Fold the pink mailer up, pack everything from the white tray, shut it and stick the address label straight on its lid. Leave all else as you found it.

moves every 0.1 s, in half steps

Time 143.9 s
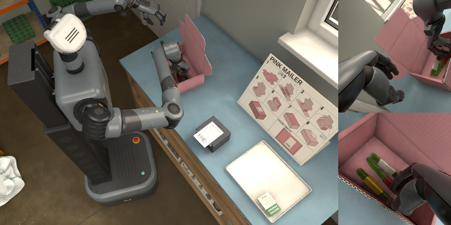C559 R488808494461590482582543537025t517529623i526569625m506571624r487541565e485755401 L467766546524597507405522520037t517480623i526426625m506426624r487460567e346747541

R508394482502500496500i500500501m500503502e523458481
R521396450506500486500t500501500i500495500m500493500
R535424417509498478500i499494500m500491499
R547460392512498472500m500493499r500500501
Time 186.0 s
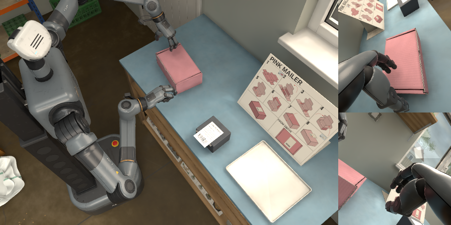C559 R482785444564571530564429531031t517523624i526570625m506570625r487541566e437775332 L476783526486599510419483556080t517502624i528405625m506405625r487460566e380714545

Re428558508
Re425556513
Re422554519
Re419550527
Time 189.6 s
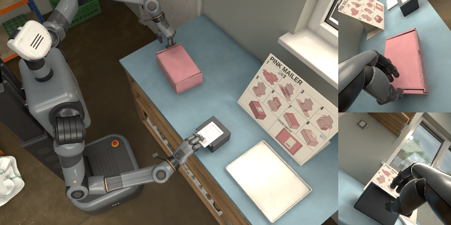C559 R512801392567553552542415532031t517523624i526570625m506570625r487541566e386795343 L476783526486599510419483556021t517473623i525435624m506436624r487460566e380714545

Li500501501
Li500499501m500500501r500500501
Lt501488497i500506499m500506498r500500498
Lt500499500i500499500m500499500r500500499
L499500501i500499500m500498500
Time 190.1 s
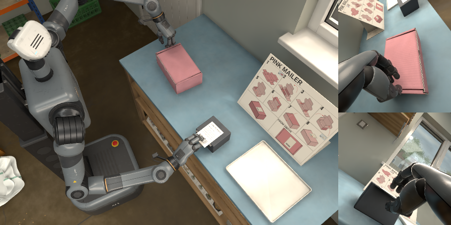C559 R511801392567553552542415532031t517523624i526570625m506570625r487541566e386795343 L476783526486599510419483556013t518468622i525438624m506439623r487460566e380714545

Lr500500501
Lm500499501
hold
Rt500502500i500499500m500498500
Rt500506500i499495500m500494500
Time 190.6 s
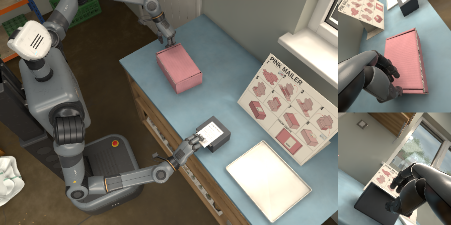C559 R511801392567553552542415532029t517524624i526570625m506570625r487541566e386795343 L476783527486599510419483556019t517471623i525435624m506435625r487460567e380714545

hold
Rt500505500i499494500m500494500
Rt500505500i499494500m500494500
Rt500505500i499494500m500494500
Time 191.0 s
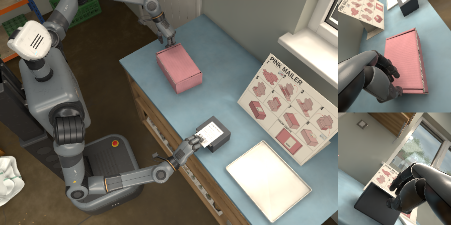C559 R511801392567553552542415532017t517530624i525563625m506563625r487541566e386795343 L476783527486599510419483556019t517471623i525435624m506435625r487460567e380714545

Rt500505500i499494500m500494500
Rt500505500i499494500m500494500
Rt500505500i499494500m500494500
Rt500506500i499494500m500494500
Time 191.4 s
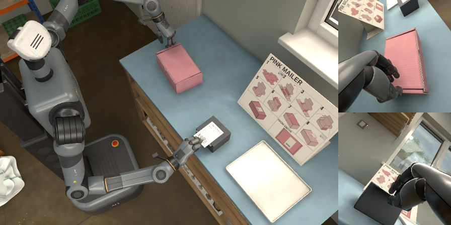C559 R511801392567553552542415532002t517536624i524555625m506555625r487541566e386795343 L476783527486599510419483556019t517471623i525435624m506435625r487460567e380714545

Rt500506499i500495499m500496499
R500492500t500502499i500497499m500498499 L507500507500498500500
R500482500t500505498i500496498m500496497r500500499 L519500518500496500500
R499466499r500500498 L518500516
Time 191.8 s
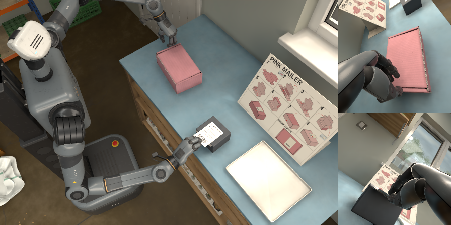C559 R511798392567553552542415532000t517541623i524551624m506551624r487541566e386794342 L479783529486599509418483555019t517471623i525435624m506435625r487460567e382715544

R495454494t501506498i500496499m500496499r500500497
R486434488t501506498m500497499r500500497
R479412484t501507498m500497499r500500497
R479406495t501508497i500495498m500497498
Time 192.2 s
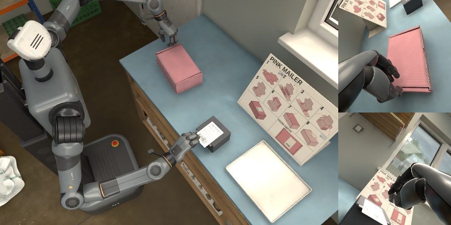C559 R508782389567553552542415533000t516541623i524552625m506550624r487541562e385788332 L479783529486599509418483555019t517471623i525435624m506435625r487460567e382715544

R481412518t502510497i500494498m500496498r500501498
R489436552t502510496r500501498
R496470586r500501498
R503492602t501502499i500498499m500499500r500501497
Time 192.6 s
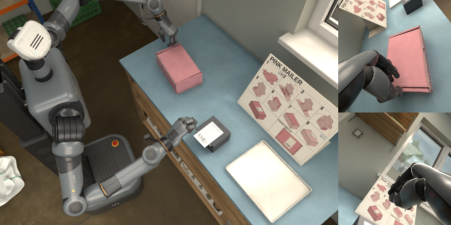C559 R506771403567553552542415532000t516542622i524551625m506549623r487542560e390783325 L479783529486599510418483555019t517471623i525435624m506435625r487460567e382715544

R503496605t500501499i500499499m500500501
R503498605r500499500
R501498606t500502500r500499502
R503498608e581508528
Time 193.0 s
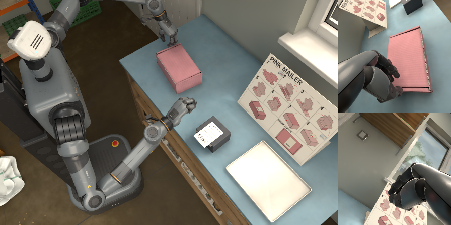C559 R507771426567553552542415532000t516540623i524552624m506550624r487541560e405787330 L479783529486599510418483555019t517471623i525435624m506435625r487460567e382715544

R504498606e584506533
R503498605500498500500t501503499i500498499m500500499r500500501e575512550
R501498606e566516564
R496500606497500500500e555520575 L500500500
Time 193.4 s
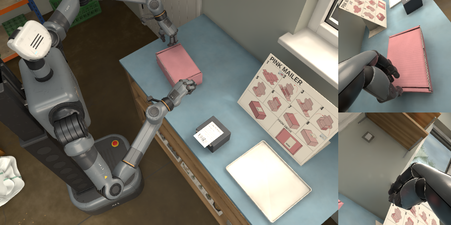C559 R508770449567553552542415532000t517541623i524552624m506550624r487541561e421790341 L479783529486599510418483555019t517471623i525435624m506435625r487460567e382715544

R486502607497502500500e540522583
R474504604500506500500i500497500m500499500e523524591
R465506602500510500500e507524595
R459506599500512500500e499522598
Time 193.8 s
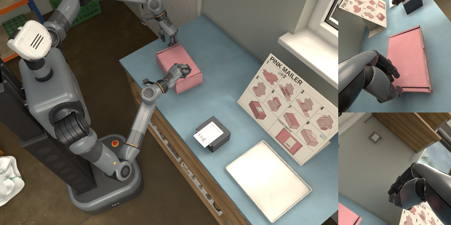C559 R502772472570553548544415530000t517540623i524552625m506550624r487541561e427795360 L479783529486599510418483555019t517471623i525435624m506435625r487460567e382715544

R456506599500512500500e494514599
R456506599500512500500e513498589
R458506598500510500500i500498499e540480580
R459508596500510500500e553468579
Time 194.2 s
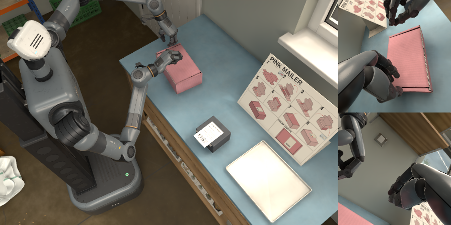C559 R493773494574553541546415526000t516540623i524551625m506550624r487541561e430795380 L479783529486599510418483555019t517471623i525435624m506435625r487460567e382715544

R459508596500512500500e550460585
R470504567e532468563
R487500527e512486524
Re503498503
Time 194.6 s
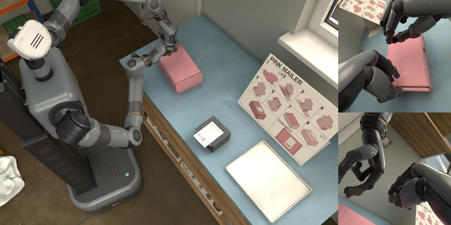C559 R488774505576553538547415524000t517540623i524552625m506550624r487541561e437789393 L479784530486599509418483555019t517471623i525435624m506435625r487460567e382715544

hold
R500500497500500500500
R499500501e477510505
Re449524513
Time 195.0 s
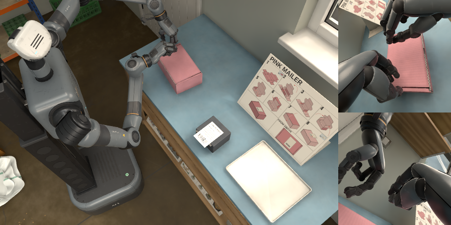C559 R488774505576553538547415524000t517540623i524552625m506550624r487541561e435790393 L479783529486599510418483555019t517471623i525435624m506435625r487460567e382715544

Re433530517
Re429526518
R503500494e433520514
R511502454500496500500t500499500i500502500m500504500r500500501e464522468
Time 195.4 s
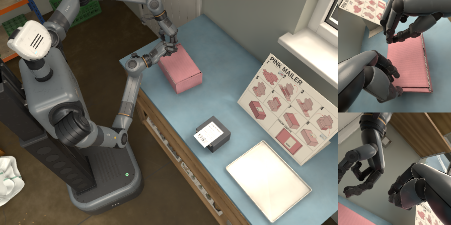C559 R488774503576553538547415524000t517540623i524552625m506550624r487541561e420795397 L479783529486599509418483555019t517471623i525435624m506435625r487460567e382715544

R522504404500492503500t500490501i501511501m500512501r500499504e487526413
R527502378500492503500t500484501i502517501m500518501r500499505e492522389
R528502375499492501500i501515500m500516501r500499505
R526504379499490501500t500491500i501510499m500510500
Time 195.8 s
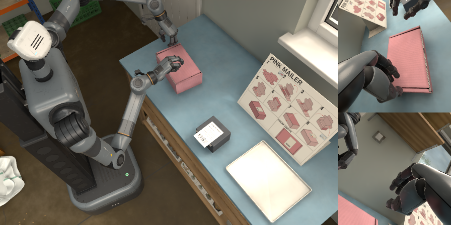C559 R493775481573555542547416528022t517527624i525566625m506566625r487540566e418800375 L479783529486599510418483555019t517471623i525435624m506435625r487460567e382715544

R527504381499490501500r500500501
R526504379499492501500e486482384
R522508378500494503500e479474385
R517514379500496503500e459470396
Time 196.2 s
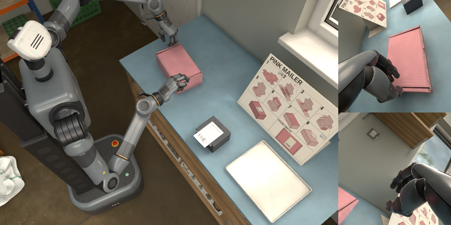C559 R498776451568556547546417532030t516524624i526570624m506570625r487540567e414796349 L479783529486599509418483555019t517471623i525435624m506435625r487460567e382715544

R513520380499496501500e439470412
R510524380e423474430
R508528380500498500500
R508528380499496501500
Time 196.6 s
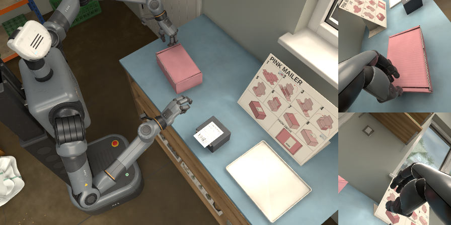C559 R500782424566557549546418534030t516524624i526570624m506570625r487540567e398790334 L479783529486599509418483555019t517471623i525435624m506435625r487460567e382715544

R509528379
R510526380500498503500
R509528381500498503500
R508528380499498501500
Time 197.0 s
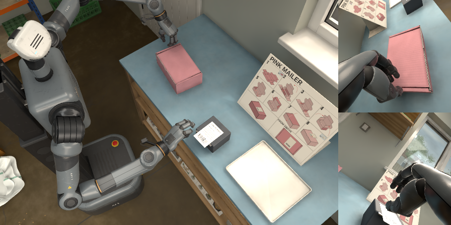C559 R502786401564558550546419536030t516524624i526570624m506570625r487540567e382787331 L479783529486599509418483555019t517471623i525435624m506435625r487460567e382715544

R510530386500498500500
R517546434503498497500e492522532
R526564492507500493500e509546568
R529554525506502492500e521542566
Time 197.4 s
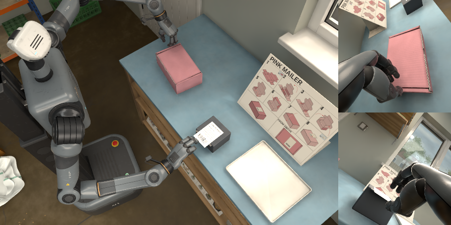C559 R506798387566554552543416533030t516524624i526570624m506570625r487540567e380791338 L479783529486599510418483555019t517471623i525435624m506435625r487460567e382715544

R526534528503500494500e523526542
R517516515
hold
hold
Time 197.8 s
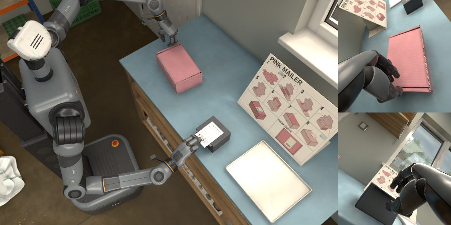C559 R509801390567553553541415533030t516524624i526570624m506570625r487540567e383794344 L479783529486599510418483555019t517471623i525435624m506435625r487460567e382715544

hold
R515500507
R529502514
R525502512
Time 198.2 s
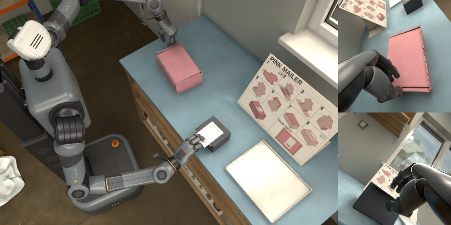C559 R512801391567553553541415533030t516524624i526570624m506570625r487540567e387795344 L479783529486599510418483555019t517471623i525435624m506435625r487460567e382715544

R514500509
R505498506
hold
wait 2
Rt500507500i500496500m500495500
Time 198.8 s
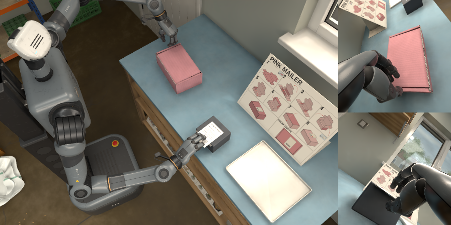C559 R514801393566553553541415533030t516524624i526570624m506570625r487540567e389796344 L479783529486599510418483555019t517471623i525435624m506435625r487460567e382715544

hold
Ri500496500m500495500
Rt500505500i500496500m500494500
Rt500504500i500496500m500495500
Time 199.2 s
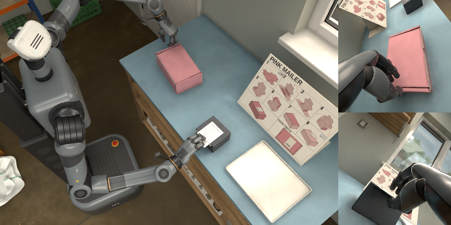C559 R514801393567553553541415533018t517531624i525566624m506564625r487540567e389796344 L479783529486599510418483555019t517471623i525435624m506435625r487460567e382715544

Rt500504500i500496500m500494500
Rt500505500i500496500m500494500
Rt500505500i500496500m500494500
Rt500505500i500495500m500494500
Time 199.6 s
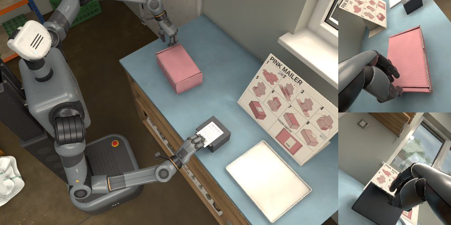C559 R514801393567553553541415533006t517536624i525561625m506557625r487540567e389796344 L479783529486599510418483555019t517471623i525435624m506435625r487460567e382715544

Rt500505500i500495500m500494500
Rt500501500i500495500m500499499
Ri500495500
Ri500495500
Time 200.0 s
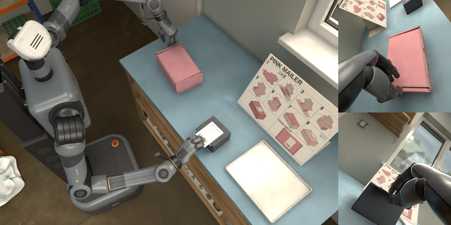C559 R514801393567553553541415533002t516537624i524555625m506556625r487540567e389796344 L479783529486599510418483555019t517471623i525435624m506435625r487460567e382715544

Rt501511497i500497499m500493498r500500499
Rt502520493i500494497m500490496r500500497
Rt504528489i499491495m500487494
R500498500t504525489i499489495m500486493r500500497
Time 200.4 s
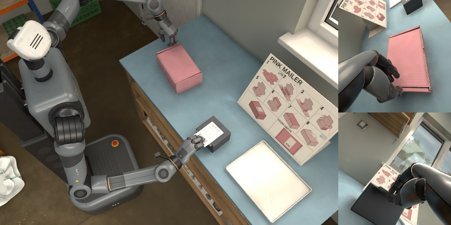C559 R514801393567552553541415533000t516540624i524555625m506555625r487540565e389796344 L479783529486599510418483555019t517471623i525435624m506435625r487460567e382715544

R500488500t503522490r500500497
R499474499m500485492r500500497
R493458493t503520491r500500497
R486440488m500486493r500500497
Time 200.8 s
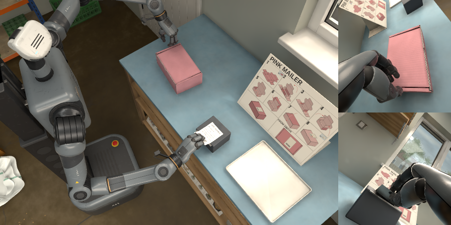C559 R514795392567553553541415533000t516543623i524555624m506553625r487540561e389794340 L479784529486599509418483555019t517471623i525435624m506435625r487460567e382715544

R485422487i499488495 L500498497
R488432490r500501497
R494468497
L499500501
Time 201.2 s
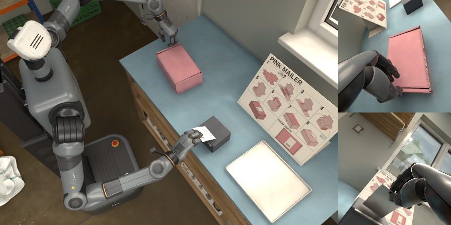C559 R511782390566553553541415533000t516543623i524555624m506553625r487541558e388788331 L479783529486599510418483555019t517471623i525435624m506435625r487460567e383715544

Rr500501499
R500500500
R496478501
R488440508
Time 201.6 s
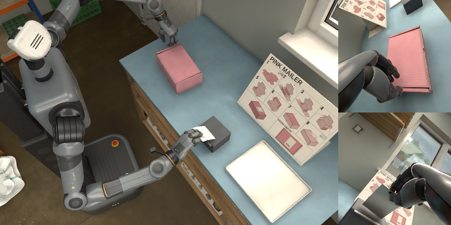C559 R511781391567553553541415533000t516543623i524555624m506553625r487542557e388788331 L479783529486599510418483555019t517471623i525435624m506435625r487460567e382715544

R488432534
R491460572
R494486599t504519492r500501500
R497494607
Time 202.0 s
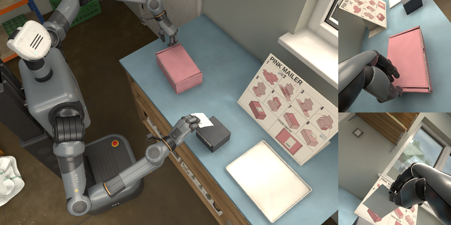C559 R509771402566553553541415533000t516543623i524555624m506553625r487542557e396784325 L479783529486599510418483555019t517471623i525435624m506435625r487460567e382715544

R497496607
R497498605e572504515
R497498605e579502519
R496498606
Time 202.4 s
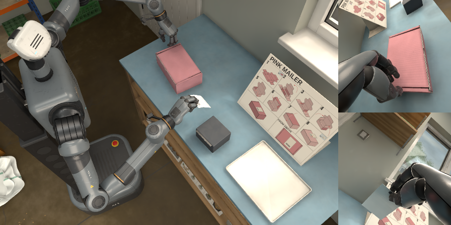C559 R509771425567553553541415533000t517543623i524555624m506553625r486543557e411785329 L479783529486599510418483555019t517471623i525435624m506435625r487460567e382715544

R497500607
R497498607
R491498607e560514567
R484500606500502500500e547518576
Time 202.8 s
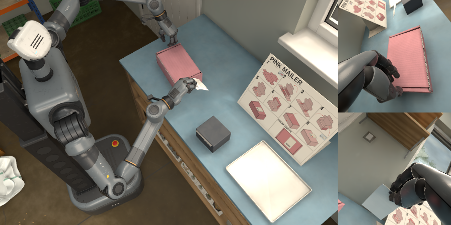C559 R507771451567553553541415533000t517543623i524555624m506552625r486543557e426789342 L479783529486599510418483555019t517471623i525435624m506435625r487460567e382715544

R476504603500506500500m500487492e530524587
R465506602500510500500e514526594
R458506601500510500500e504524598
R456506599500510500500e499520600
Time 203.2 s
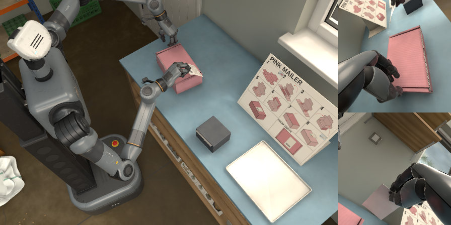C559 R502772471570553549543415530000t517543623i524555624m506552625r486543557e430794362 L479783529486599510418483555019t517471623i525435624m506435625r487460567e382715544

R458506598500512500500e494512602
R456506599500512500500t503518492e507496598
R456506599500512500500e533478590
R458506598499512501500e546464589
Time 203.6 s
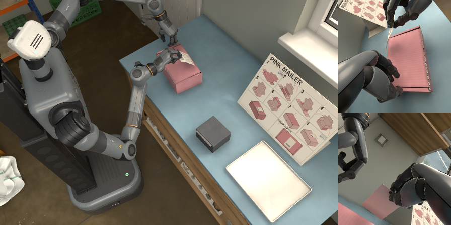C559 R493773493574553542546415526000t517542623i524555624m506552624r486543557e433793384 L479783529486599510418483555019t517471623i525435624m506435625r487460567e382715544

R467504575497508500500e536466570
R482502533e516482532
R496500504500500500500
hold
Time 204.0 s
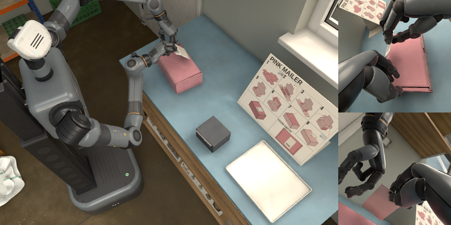C559 R487774505576553538547415524000t517542623i524555624m506552624r486543557e437789393 L479784529486599509418483555019t517471623i525435624m506435625r487460567e382715544

L501500499
R501512501500498500500
R504532502500494500500 L499500501
R496546496500494500500
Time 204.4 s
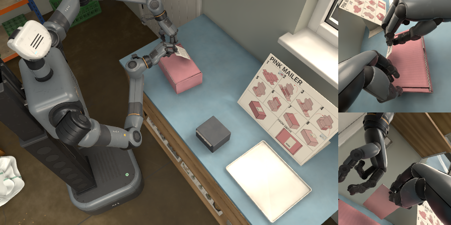C559 R487776505576553539547415524000t517542623i524555624m506552624r486543557e437789392 L479784529486599509418483555019t517471623i525435624m506435625r487460567e382715544

R479548487
R469544482501498501500
R469544485
R476540489
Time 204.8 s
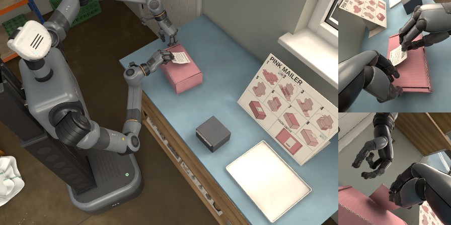C559 R482787502574553541546415525000t517542623i524555624m506552624r486543557e434792387 L479783529486599510418483555019t517471623i525435624m506435625r487460567e382715544

R485536493
R492526494t502518493i499488494m500486492 L516506488
R497512497 L542514466
L559518449
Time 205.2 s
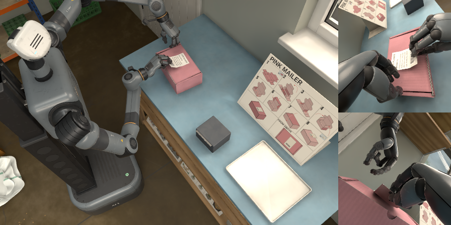C559 R480793501575553541546415525000t516542623i524554624m506552624r486543557e433793386 L483785526486599509418483555019t517471623i525435624m506435625r487460567e387716542

L565520444
L549516456
L522506479501498499500
L503500497
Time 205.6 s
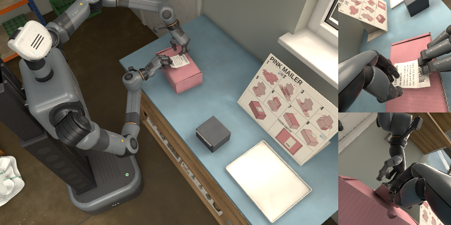C559 R480793501574553541547415525000t516542623i524554624m506552624r486543557e433793386 L493788517485598510418482554019t517471623i525435624m506435625r487460567e397719537

hold
hold
L487518474
L476534451
